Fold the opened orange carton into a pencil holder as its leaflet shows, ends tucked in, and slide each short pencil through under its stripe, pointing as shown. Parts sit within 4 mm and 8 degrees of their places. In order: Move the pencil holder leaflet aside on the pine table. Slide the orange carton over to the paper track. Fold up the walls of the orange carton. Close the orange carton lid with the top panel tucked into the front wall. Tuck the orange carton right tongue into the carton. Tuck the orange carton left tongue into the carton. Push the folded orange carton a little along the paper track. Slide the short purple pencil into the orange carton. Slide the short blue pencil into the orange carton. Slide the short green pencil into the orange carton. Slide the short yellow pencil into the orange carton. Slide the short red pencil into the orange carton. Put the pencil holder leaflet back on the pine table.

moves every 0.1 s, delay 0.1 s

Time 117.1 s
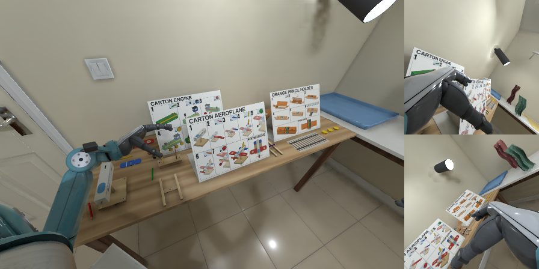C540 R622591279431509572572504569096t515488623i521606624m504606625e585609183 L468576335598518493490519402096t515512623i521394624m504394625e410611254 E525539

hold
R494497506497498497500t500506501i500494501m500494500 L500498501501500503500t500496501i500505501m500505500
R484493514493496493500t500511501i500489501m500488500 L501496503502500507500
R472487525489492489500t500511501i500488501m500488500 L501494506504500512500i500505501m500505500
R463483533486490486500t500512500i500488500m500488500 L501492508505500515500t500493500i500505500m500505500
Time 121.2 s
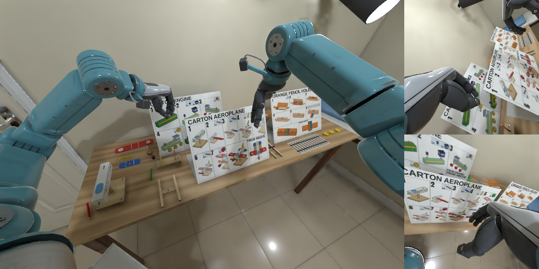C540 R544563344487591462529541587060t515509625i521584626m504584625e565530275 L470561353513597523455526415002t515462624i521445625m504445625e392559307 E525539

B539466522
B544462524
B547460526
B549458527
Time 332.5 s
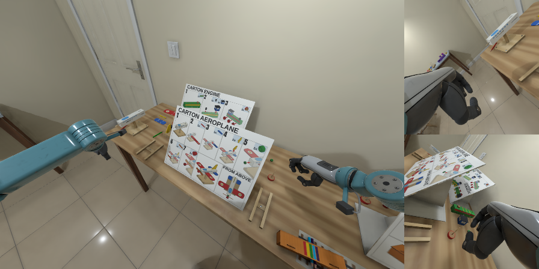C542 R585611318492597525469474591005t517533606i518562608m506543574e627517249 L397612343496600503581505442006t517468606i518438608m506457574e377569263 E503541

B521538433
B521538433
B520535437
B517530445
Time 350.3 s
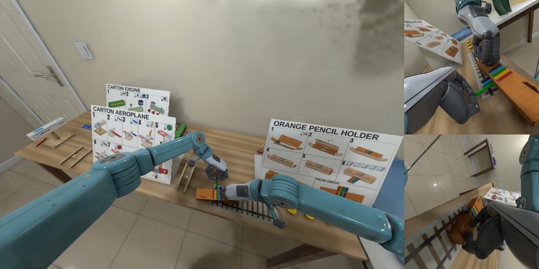C542 R529635312504590542400500509005t518532606i518561607m506543574e613583257 L516641330498597478401500510000t518463606i519447608m506455563e445576299 E503541

L500500486
Ri499501502 L500500487
Rt500500501 L500500492
hold
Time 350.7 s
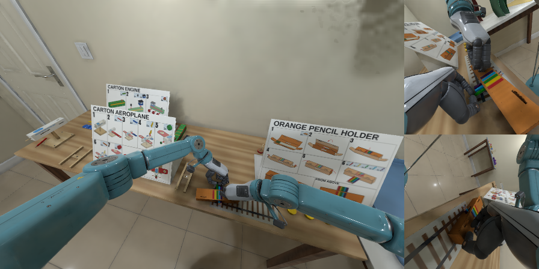C542 R529635312504590542400500509005t518532606i518561607m506543574e613583257 L516641324498597478401500510000t518463606i519447608m506455563e439578298 E503541

hold
R501502500
hold
Lt500497499i501503498
Lt500499500i500501500
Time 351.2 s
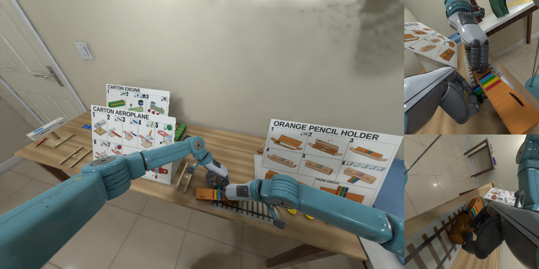C542 R529635312504590542400500509005t518532607i518561608m506543574e613583257 L516641324498597477401500510000t518463606i519447608m506455563e439578298 E503541

Lt500501500i500499500
Ri499502501 Lt500502500i500498500
Lt500503500i500497500
Rt499500500 Lt500504500i499495500m500500501
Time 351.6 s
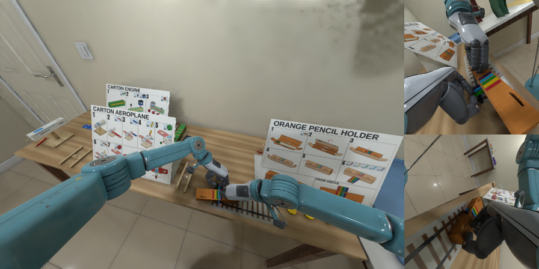C542 R529635312504590542400500509005t518532607i518561608m506543574e613583257 L516641324498597477401500510000t518465606i519446608m506455563e439578298 E503541

Lt500504501i499493500m500501505
Lt500502500i499494499m500500506
Lm500500506
Lt500499500m500500505
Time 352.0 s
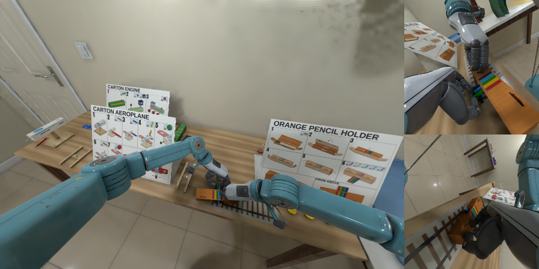C542 R529635312504590542400500509005t517533607i518561608m506543574e613583257 L516641324498597477401500510007t518468607i518439608m506455568e439578298 E503541

L500501506m500501504
L501502515m500501504
L497503517m500500502
L489504512i500501500m500500501
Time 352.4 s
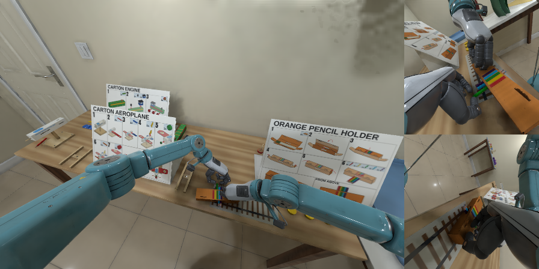C542 R529635312504590542400500509005t517533607i518562608m506543574e613583257 L516641327498597477401500510006t518468607i518438608m507456573e442578298 E503541

L486503505
L491502498
Rt501500500 L498501492
L499500489
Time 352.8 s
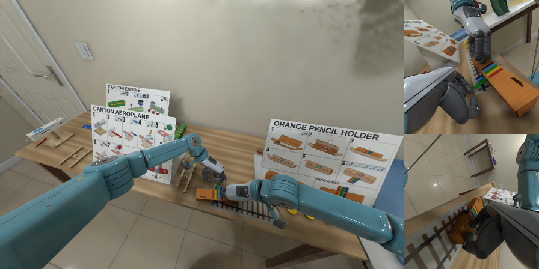C542 R530635312504590542400500509005t517532607i518562608m506543574e613583257 L512642329498597478401501510005t518468607i518438608m507456574e440578298 E503541

Ri499502502 L499500489
L499500492
L500500495
hold
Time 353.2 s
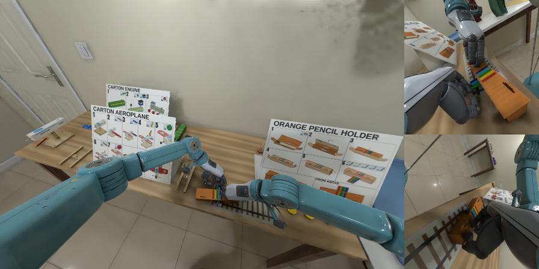C542 R529635312504590542400500509005t518532606i518562608m506543574e613583257 L512642325498597478401500510005t518468607i518438608m507456574e436579297 E503541

R501498500 L500498502
R501492500 L500494506
R500484501 L501486508
R500477500i500499499 L501478507e500486507
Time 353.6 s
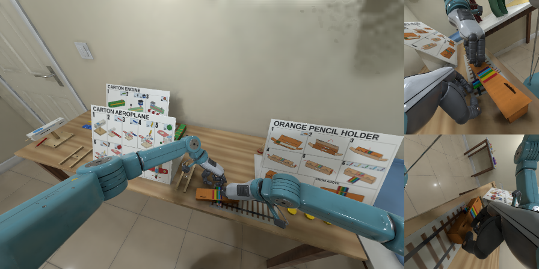C542 R530633312504591542400500509006t518532606i517563609m506543574e614583257 L512641326498597477401500510005t518468607i518438608m507456574e436579297 E503541

R500479500 L501478504e498486507
R500486500 L499486502e498493505
R500494500i500499499 L499495501e499498502
L500498501
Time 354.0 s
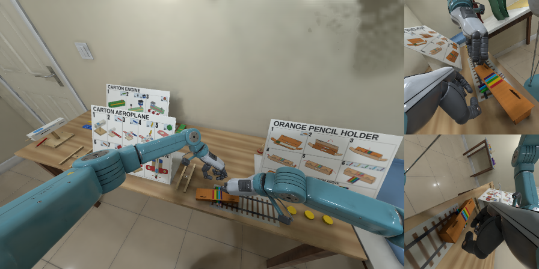C542 R530626312504591542400500509005t518532607i518563609m506543574e615580258 L512633327498597477401500510005t518468607i518438608m507456574e436574300 E503541

hold
hold
hold
R504498499498502501500 L499490496
R508496497497504502500 L498478492501499501500
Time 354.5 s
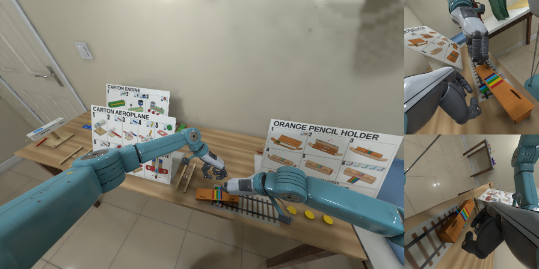C542 R530626312504591542400500510005t518532607i518562608m506543574e615580258 L512633328498597477401500510005t518468607i518438608m507456574e435574300 E503541

R512493496495505502500 L493470487505493501500
R514493495494506503500 L487469482509485501500
R515491495494507503500 L477472479513478501500
R516491494493508503500 L469474479515474501500
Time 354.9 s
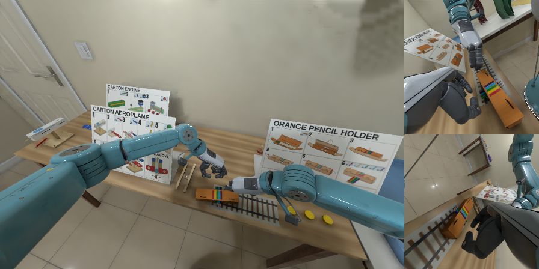C542 R534623310504593536401498517005t518532607i518562608m506543574e618577256 L509623323498599484400498500005t518468607i518438608m507456574e423569300 E503541

R519490494492508503500 L459479484512475499500
R521489493491509504500 L449485492506479498500
R521489493491510504500 L442491500502482498500
R521489493491510504500 L440495504500484498500e451488464
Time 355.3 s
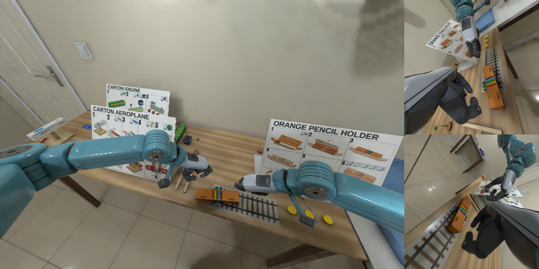C542 R542619307503597525404495528005t518532607i518562608m506543574e623571251 L493614318501600502406502466005t518468607i518438608m507456574e399563292 E503541

R521489493491509504500 L441496506500485498500
R521489493491509504500 L441496506501485498500
R519491494492508504500 L441496505501486498500
R517492494493508503500 L442496505501486498500
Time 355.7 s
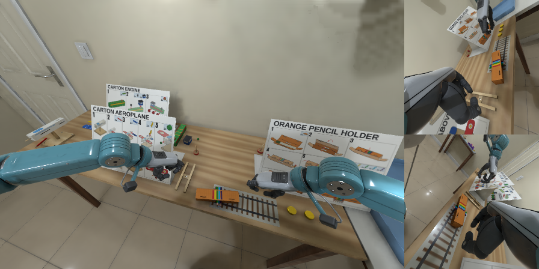C542 R550615304500599512410494542005t518532607i518562608m506543574e628563244 L468612320504600504416506446005t518468607i518438608m507456574e380559276 E503541

R514494495494506502500 L450497505501488498500
R511494496495505502500 L460498504501490499500
R508496499497503502500 L475499503500493500500
L489499501
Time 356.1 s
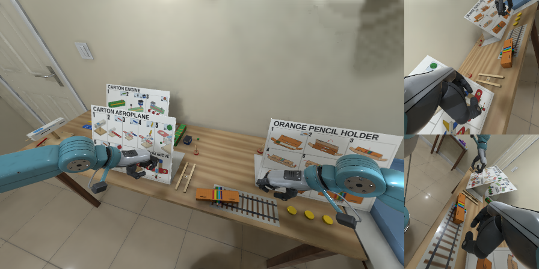C542 R556612301496600504414495551005t518532607i518562608m506543574e631558240 L447610322507600506427509432005t518468607i518438608m507456574e369553260 E503541

L498500501
hold
hold
B500501500
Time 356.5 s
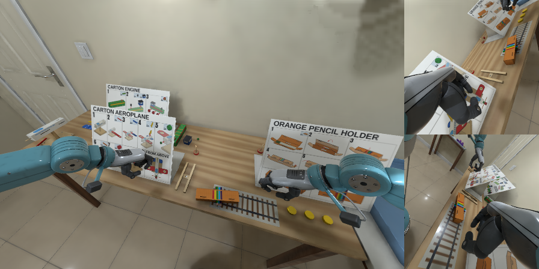C542 R557611301495600503415494552005t518532607i518562608m506543574e631557239 L444610323506600506429509430005t518468607i518438608m507456574e368552258 E503541

B501503500
B502507501
B504513501
R499500500 B505518501
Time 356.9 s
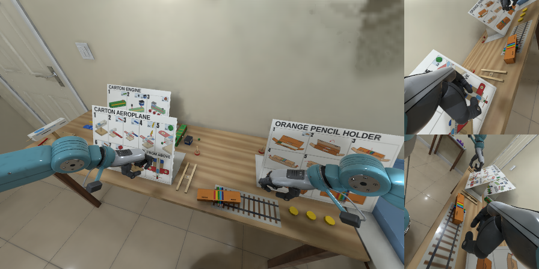C542 R557611301495600503415494552005t518532607i518562608m506543574e632557239 L444610323506600506429508430005t518468607i518438608m507456574e369552258 E503541

B507522502
B508526502
B509530502
B510534503
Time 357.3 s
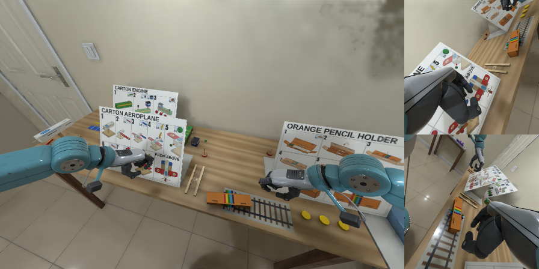C542 R557611301495600503415494552005t518532607i518562608m506543574e633557238 L444610323506600506429508430005t518468607i518438608m507456574e370552258 E503541

B511538503
B512543503
B513546504
B515550504
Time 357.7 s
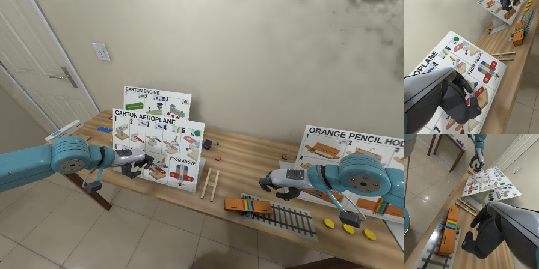C542 R557611301495600503415494552005t518532607i518562608m506543574e634557238 L444610323506600506429508430005t518468607i518438608m507456574e371552258 E503541

B516553504
B516556504
B517558505
B518561505
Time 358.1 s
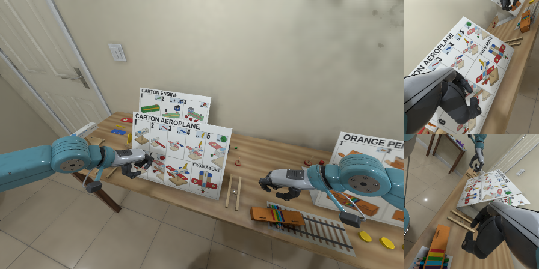C542 R557611301495600503415495552005t518532607i518562608m506543574e634557238 L444610323506600506429508430005t518468607i518438608m507456574e372552258 E503541

B519564505
B519566505
B519567505
B520568505
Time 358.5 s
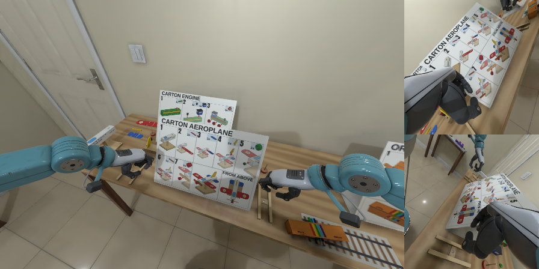C542 R557611301495600503415495552005t518532607i518562608m506543574e635557237 L444610323506600506429508430005t518468607i518438608m507456574e372552257 E503541

B521570506
B521571506
B520571506
B520571505
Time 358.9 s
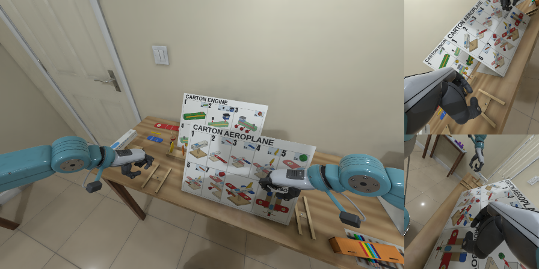C542 R557611301495600503415495552005t518532607i518562608m506543574e635557237 L444610323506600506429508430005t518468607i518438608m507456574e373552257 E503541

B521571505
R500500500 B521570506
B520570506
B520569505
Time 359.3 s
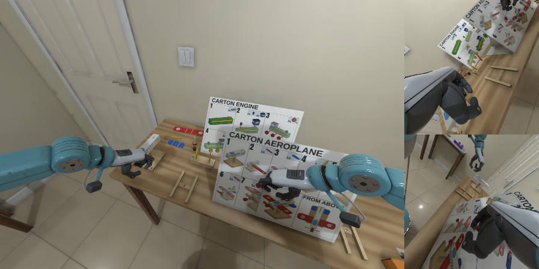C542 R557611301495600503415495552005t518532607i518562608m506543574e635557237 L444610323506600506429508430005t518468607i518438608m507456574e372552257 E503541

B520567505
B519565505
B518564505
B518562505
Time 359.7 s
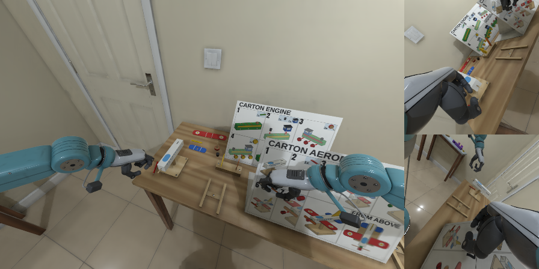C542 R557611301495600503415495552005t518532607i518562608m506543574e635557237 L444610323506600506429508430005t518468607i518438608m507456574e372552257 E503541

B517559505
B517556505
B516553504
B515550504
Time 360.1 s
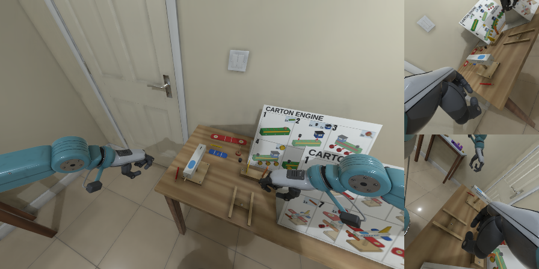C542 R557611301495600503415495552005t518532607i518562608m506543574e634557238 L444610323506600506429509430005t518468607i518438608m507456574e371552258 E503541

B513546504
B512542503
B511539503
B510535503
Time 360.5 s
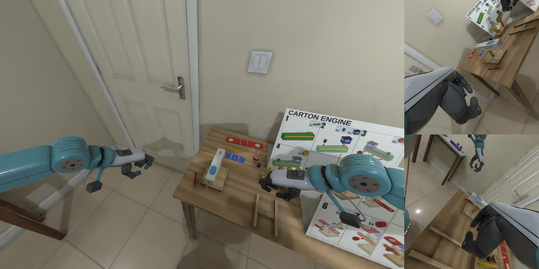C542 R557611301495600503415495552005t518532607i518562608m506543574e634557238 L444610323506600506429509430005t518468607i518438608m507456574e371552258 E503541

B509531503
B508526502
B507522501
B505517501
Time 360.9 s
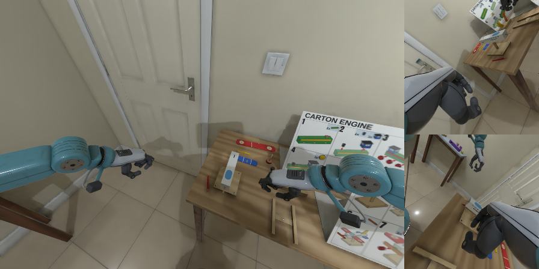C542 R557611301495600503415495552005t518532607i518562608m506543574e633557238 L444610323506600506429509430005t518468607i518438608m507456574e370552258 E503541

B504512501
B502508501
hold
hold
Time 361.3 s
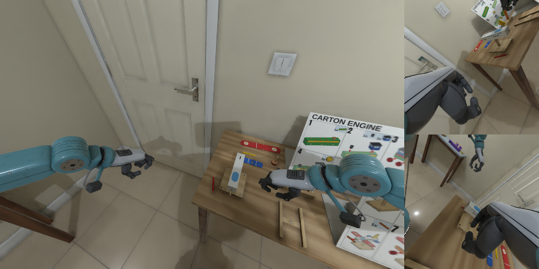C542 R557611301495600503415495552005t518532607i518562608m506543574e632557239 L444610323506600506429509430005t518468607i518438608m507456574e369552258 E503541

hold
hold
hold
hold
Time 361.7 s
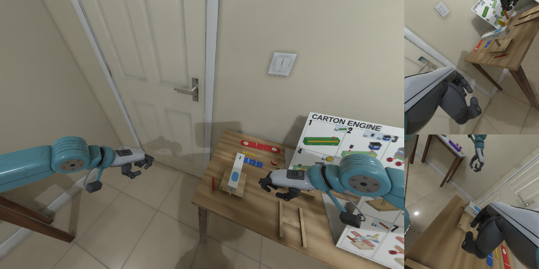C542 R557611301495600503415495552005t518532607i518562608m506543574e631557239 L444610323506600506429508430005t518468607i518438608m507456574e368552258 E503541

hold
R502500511500507500500
R503499523500515500500
R505499535500523500500
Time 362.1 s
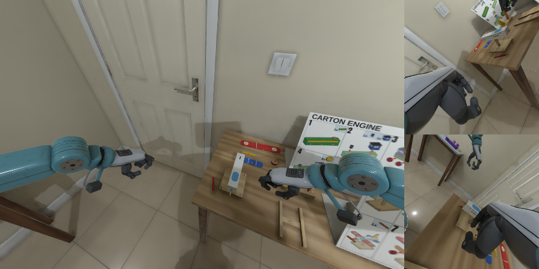C542 R558611304496600503418495557005t518532607i518562608m506543574e631558239 L444610323506600506429509430005t518468607i518438608m507456574e368552259 E503541

R507499543500529500500
R508499550501533500500
R508498553501536500500
R509500553501537500500
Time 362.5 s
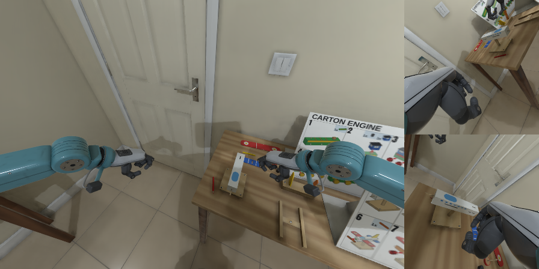C542 R560611322497600504449495586005t518532607i518562608m506543574e627564247 L444610323506600506429508430005t518468607i518438608m507456574e368552258 E503541

R510504551500536500500
R511508547500531501500
R512511543500526503500
R514516539500522505500
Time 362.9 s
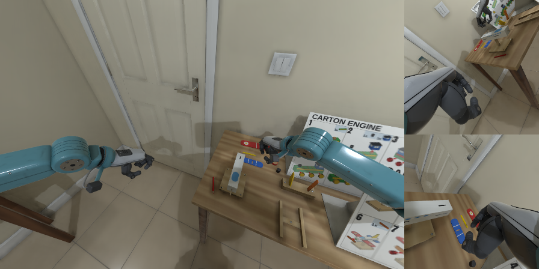C542 R565613342497600504493496600005t518532607i518562608m506543574e617573260 L444610323506600506429508430005t518468607i518438608m507456574e368552258 E503541

R515520537500519507500e482509516
R516524535500518507500
R516525533499517507500
R514522526499514506500
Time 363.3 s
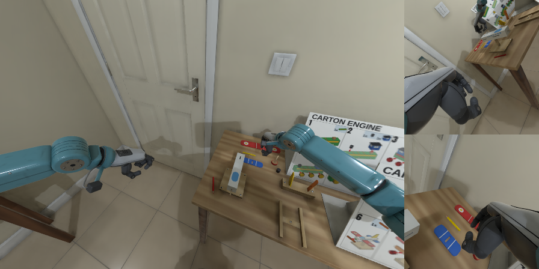C542 R571622358489599505522498598005t518532607i518562608m506543574e609578268 L444610323506600506429508430005t518468607i518438608m507456574e368552259 E503541

R511516520500511504500
R507510512501507502500
R503505506
R501502502500501501500
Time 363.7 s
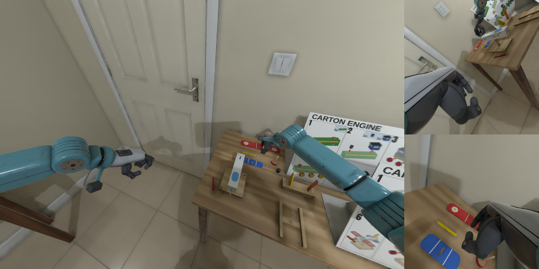C542 R575627365484599506535500594005t518532607i518562608m506543574e603581272 L444610323506600506429508430005t518468607i518438608m507456574e368552258 E503541

R500501501
R500500501500500500500
R500500500
hold
hold
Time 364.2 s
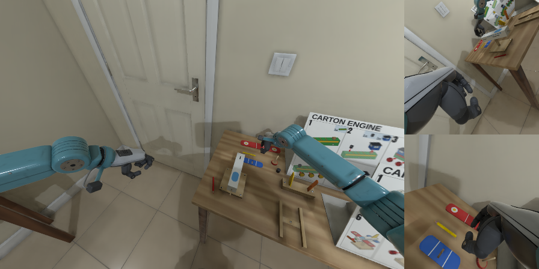C542 R575628366484598506535500594005t518532607i518562608m506543574e603581272 L444610323506600506429509430005t518468607i518438608m507456574e368552258 E503541

hold
R494508503499501500500
R489516507498502501500
R488523507498502501500
R492526505498501501500
